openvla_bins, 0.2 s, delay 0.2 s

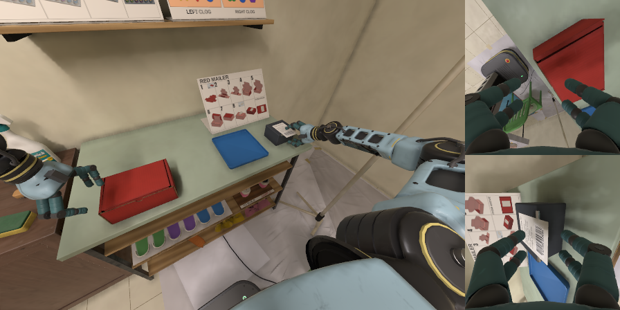R 300 -106 785, -39 -10 91, 26 94 22, 53, tips 19 -33 132, 19 36 131, -19 35 132, -19 -35 132. L -393 116 423, 21 61 77, 2 -79 62, 59, tips 19 38 120, 19 -37 120, -19 -38 120, -19 38 120. Base. Head -29 45. Camera 549, 1 -72 -70

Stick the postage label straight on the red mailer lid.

128 128 128 128 128 128 73 128 134 127 128 127 127 128 126 127 128 130 127 128 128 128 128 128 128 135 128 128 128 128 128 128 128 128 128 128 128 128 128 128 128 128 128
